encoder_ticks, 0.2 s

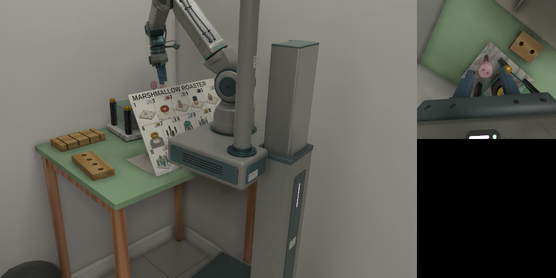R joints -11 38 -38 93 18 62 118, 558 -155 233, -12 -7 -99, -52 85 0, 47. Torso joints 596. Base. Camera -640 1029 617, 57 -73 -37, -78 -62 2
1918,2477,1614,3107,2253,2754,3389,47,596,0,0,2048

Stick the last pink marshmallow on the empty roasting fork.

1893,2404,1592,3133,2228,2784,3395,62,596,0,0,2048
